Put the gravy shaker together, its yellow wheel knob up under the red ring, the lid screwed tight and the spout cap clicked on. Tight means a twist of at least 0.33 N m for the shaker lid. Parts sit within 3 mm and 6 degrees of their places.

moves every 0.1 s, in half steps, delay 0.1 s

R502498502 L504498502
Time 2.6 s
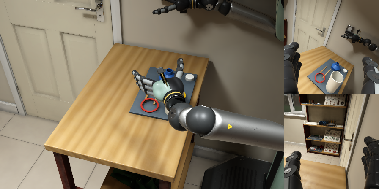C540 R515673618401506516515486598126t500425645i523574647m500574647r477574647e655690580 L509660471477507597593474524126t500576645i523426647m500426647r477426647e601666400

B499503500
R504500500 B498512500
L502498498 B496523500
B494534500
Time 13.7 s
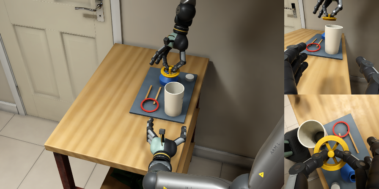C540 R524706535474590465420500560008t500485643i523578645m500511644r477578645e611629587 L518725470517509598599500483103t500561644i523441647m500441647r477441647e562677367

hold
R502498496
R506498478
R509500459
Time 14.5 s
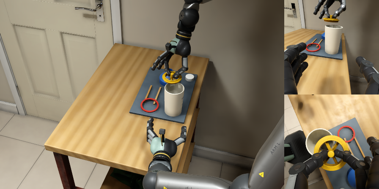C540 R526707523473590466421500561008t500485643i523578645m500511644r477578645e609633585 L518725470517509598599500483103t500561644i523441647m500441647r477441647e562677367

R509506463
R508510481
R505514490
R502516496
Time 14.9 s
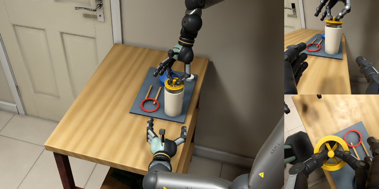C540 R528709517474590466421499561008t500485643i523578645m500511644r477578645e607635584 L518725470517509598599500483103t500561644i523441647m500441647r477441647e562677367

R502518500
R502516500t500507498m500489496r500499500
R502510500t500502499m500496499r500499500
Rt500499500m500501500r500501500
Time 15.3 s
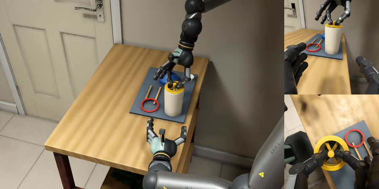C540 R528713517474590466421499561009t500485644i523578645m500511645r477578645e607636583 L518725470517509598599500483103t500561644i523441647m500441647r477441647e562677367

Rr500501500
Rt500499500
Rt500499500m500501500
hold
Rt500499500
Rt500498500
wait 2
Rt500498500m500501499
Rt500497501m500501500
R502496498
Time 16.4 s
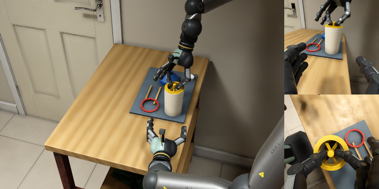C540 R528713517474590466421499561014t500482643i523578645m500514645r477579645e607636583 L518725470517509598599500483103t500561644i523441647m500441647r477441647e562677367

R502486498m500501500
R502476498i500504498m500502500r500504498
R502474498i500514492m500504501r500513493
R502476500i500517490r500516491
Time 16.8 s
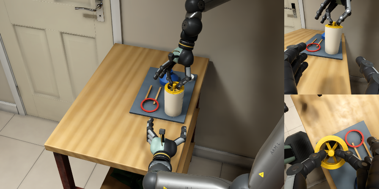C540 R528710517473590466421499561018t500480644i523580644m500515645r477581644e607635584 L518725470517509598599500483103t500561644i523441647m500441647r477441647e562677367

R500484500t500499501i500516490m500504502r500515490
Ri500512492r500511491
Rt500499501i500507494r500508493
Rt500499500i500504497m500501500
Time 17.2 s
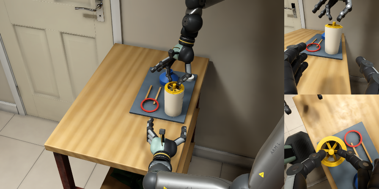C540 R528707517473590466421499561023t500479645i523600632m500520647r477598633e607634584 L518725470517509598599500483103t500561644i523441647m500441647r477441647e562677367

Rt500499500i500502498m500501500r500503498
Rt500492503m500508502
Rt500475506m500525505
Rt500461503i500503497m500538502
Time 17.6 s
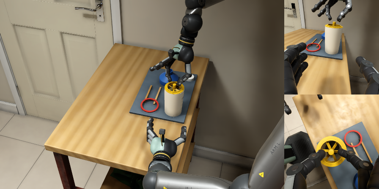C540 R528707517474590466421499561032t500475647i523600632m500524648r477603629e607634584 L518725470517509598599500483103t500561644i523441647m500441647r477441647e562677367

Rt500457498i500504496m500544497
Ri500504496m500532495
Rt500481496
Rt500489496
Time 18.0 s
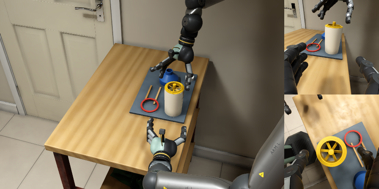C540 R528707517474590466421499561120t500433648i523599632m500570648r477602630e607634584 L518725470517509598599500483103t500561644i523441647m500441647r477441647e562677367

Rt500492497
R502498498t500496498
R500492500502494502500
R494486503506488502500t500502500i500504497m500498500e486484501
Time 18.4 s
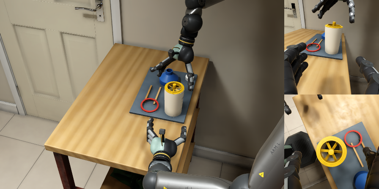C540 R528707517474590466420499560126t500425645i523599632m500574647r477602630e607634584 L518725470517509598599500483103t500561644i523441647m500441647r477441647e562677367

R485484509510478505500t500505500m500495500
R477486512513466507500t500508500m500492500
R473484516517458507500t500510500m500490500
R468482517517452509500t500510500m500490500
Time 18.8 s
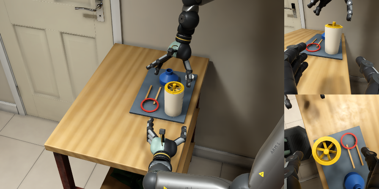C540 R524704519476592469410491543117t500432645i523602630m500567647r477602630e601630583 L518725470517509598599500483103t500561644i523441647m500441647r477441647e562677367

R470488518517450507500t500509500m500489500
R472492518517450507500t500507500m500489500
R475498516517450507500t500506500m500489500
R477506514517452507500t500506500m500489500
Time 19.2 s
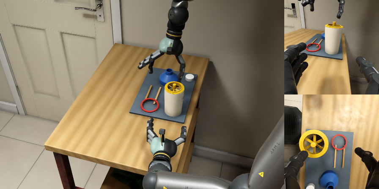C540 R517702523481594473402482505094t500442645i523603629m500553647r477602630e593627579 L518725470517509598599500483103t500561644i523441647m500441647r477441647e562677367

R479512510516452505500t500507499m500489495
R481520510516450505500t500508499m500488490
R483526511514448505500t500508500m500489487
R485532509514448503500t500509497m500490489e464492475
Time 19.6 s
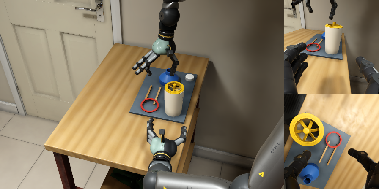C540 R512706526486597478408479466071t500449645i523603629m500538640r477602630e585626575 L518725470517509598599500483103t500561644i523441647m500441647r477441647e562677367

R487534507514450503500t500509494m500491493
R487534507514450503500t500509491m500490497
R487536507512450503500t500509488m500491499
R487536507510448503500t500509489m500494500
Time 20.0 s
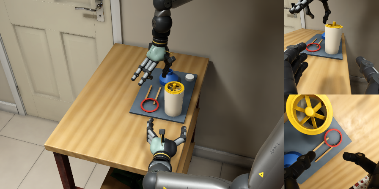C540 R509714528492598484429483432047t500461638i523603629m500526631r477602630e578625569 L518725470517509598599500483103t500561644i523441647m500441647r477441647e562677367

R487536509510448501500t500509493m500495500
R487536509510448501500t500508497m500495500
R487536507510448501500t500507499
R487536507508448499500t500506500
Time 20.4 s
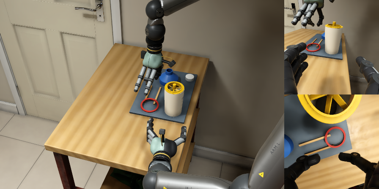C540 R505723530497599489461489409030t500471629i523603629m500519631r477602630e572626562 L518725470517509598599500483103t500561644i523441647m500441647r477441647e562677367

R487534507508448499500t500506500
R487534507506450499500
R489530507506454497500t500504500
R491526507504460496500t500502500
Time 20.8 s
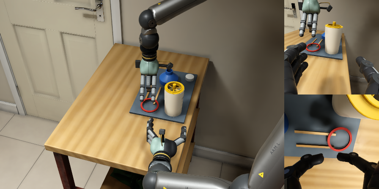C540 R502731532502600494498494400023t500477629i523603629m500518631r477602630e565627552 L518725470517509598599500483103t500561644i523441647m500441647r477441647e562677367

R494520503504470498500t500501499i500498502m500496498
R498512504502480500500t500501500i500500499m500500499 L504498500
R500504502502490500500i500500499m500499500
Rt500502500m500502501
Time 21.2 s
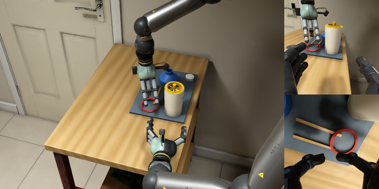C540 R501735533504600497519496402020t500479629i523601630m500516630r477602630e562628547 L518725470517509598599500483103t500561644i523441647m500441647r477441647e562677367

R504498498500500500500
Ri500502498
R504502498
R506518497500506502500i500502498
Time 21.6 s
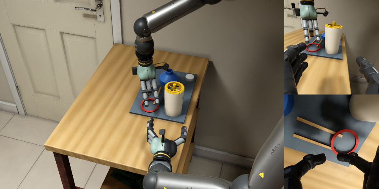C540 R501735533505600497519496402019t500480629i523598633m500517631r477602630e562628546 L518725470517509598599500483103t500561644i523441647m500441647r477441647e562677367

R511536493500510504500t500502500i500505496m500499500
R510542495i500504496m500497499
R506540499500502502500t500501500i500505495m500499500
R504534498
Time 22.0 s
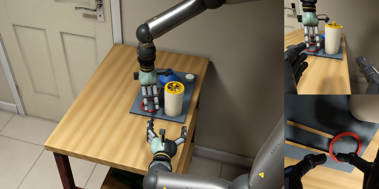C540 R502744532503600497515497401016t500482629i523599633m500516630r477602630e563633544 L518725470517509598599500483103t500561644i523441647m500441647r477441647e562677367

R504524500
R504510500i500504496
hold
hold
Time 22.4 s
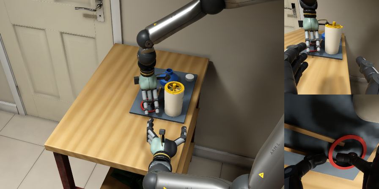C540 R502747531503600497514497401017t500482629i523598633m500516630r477602630e563636542 L518725470517509598599500483103t500561644i523441647m500441647r477441647e562677367

Rt500501500m500498500
Rt500505500m500495500
hold
Rt500505500m500495500
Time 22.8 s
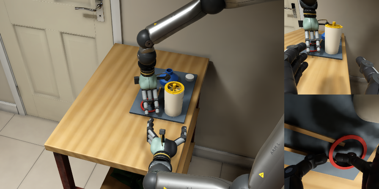C540 R502747532502600497514497401010t500485629i523598633m500512631r477602630e563636543 L518725470517509598599500483103t500561644i523441647m500441647r477441647e562677367

Rt500504500m500495500
Rt500503500m500495500
Rt500504500m500495500
Rt500500499m500499499
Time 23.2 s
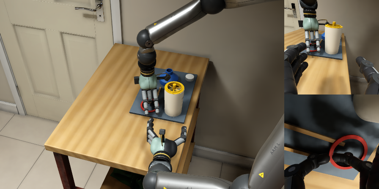C540 R502747532502600497514497401002t500488630i523598633m500508631r477602630e563636543 L518725470517509598599500483103t500561644i523441647m500441647r477441647e562677367

Rt500501498i500503498m500497497r500499501
Rt500502497i500499501m500496496r500495504
Rt500503498i500496503m500495497r500493505
Ri500494504r500494505
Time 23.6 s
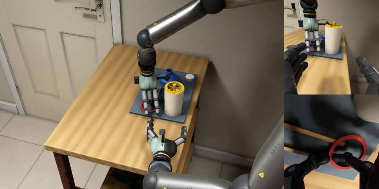C540 R502747532502600497514497401002t500488628i523597634m500507630r477598633e563636543 L518725470517509598599500483103t500561644i523441647m500441647r477441647e562677367

Ri500495504m500496499r500494505
Ri500494504r500493505
Ri500494504r500495504
Ri500497502m500496498
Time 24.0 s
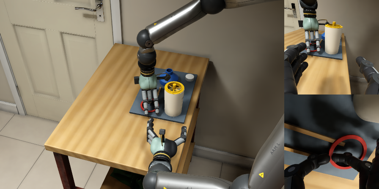C540 R502747532502600497514497401001t500488629i523590639m500507630r477591639e563636543 L518725470517509598599500483103t500561644i523441647m500441647r477441647e562677367

Ri500497502r500498501
Ri500497502r500500499
R504500500
Ri500499500r500497502
Rr500493504
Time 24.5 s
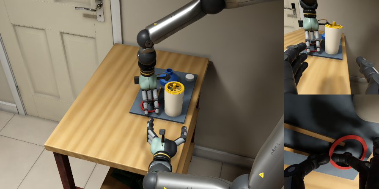C540 R502748532502600497514497401001t500488629i523587641m500507630r477590639e563636543 L518725470517509598599500483103t500561644i523441647m500441647r477441647e562677367

R504498500i500499500
Ri500497502r500497502
R504496500i500496502r500498501
R504492500
